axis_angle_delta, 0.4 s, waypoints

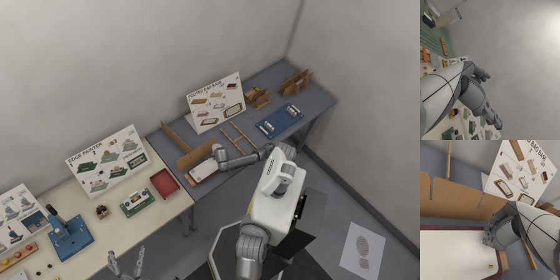R 453 -334 47, 1 1 -100, 50 -86 -1, 13, tips 16 35 135, 25 64 135, 7 64 136, -12 47 60. L 508 453 488, 57 -81 17, -82 -57 2, 104, tips 9 10 133, 25 -112 135, 7 -113 135, -11 -113 131. Base. Camera 146 596 1735, 19 -51 -84, -91 -41 4

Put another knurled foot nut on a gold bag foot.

right position: 0.0 0.0 -0.1; rotation: -0.36 0.06 -0.93 2.5; gripper: 0.0; thumb: -0.3 1.2 -0.3; index: -0.1 -0.7 -0.3; middle: 0.0 -0.5 -0.2; ring: 0.0 0.0 0.0
left position: -0.1 -0.1 0.0; rotation: 0.73 -0.64 -0.24 0.1
base: 0.0 0.0 0.0
